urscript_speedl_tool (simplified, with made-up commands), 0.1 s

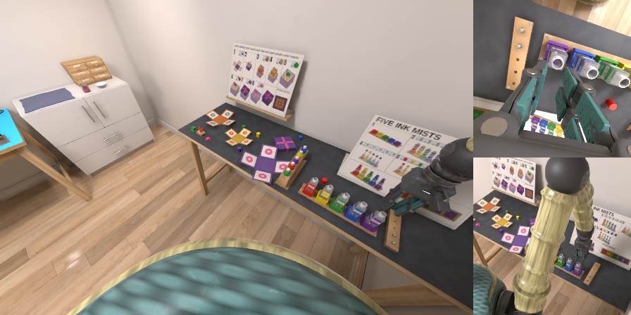R 517 483 243, -1 100 1, -78 -1 63, 23. Camera 623, 0 73 69, 100 0 0

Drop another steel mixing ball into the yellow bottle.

speedl(in_tool([-0.008, -0.190, 0.128, 0.00, 0.00, 0.00]), a=5)
rq_move(202)
